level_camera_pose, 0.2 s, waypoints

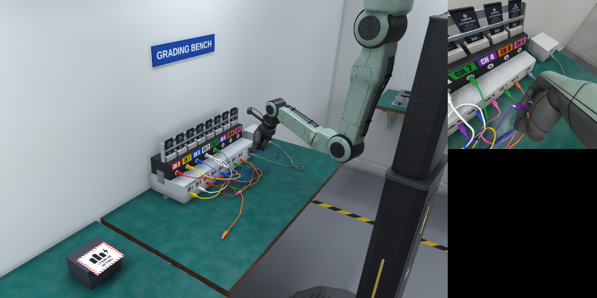R 135 742 1449, -39 87 -29, 16 37 91, 1, tips 23 40 129, 25 65 132, 8 54 75, -13 52 68. Base. Camera 860, 1 45 90, 100 -2 0
R534685612461587471516537591001t500500500i500500500m500500500r500500500 B500500500

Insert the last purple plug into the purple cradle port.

R527684618457589484538534586000t502515493i503485490
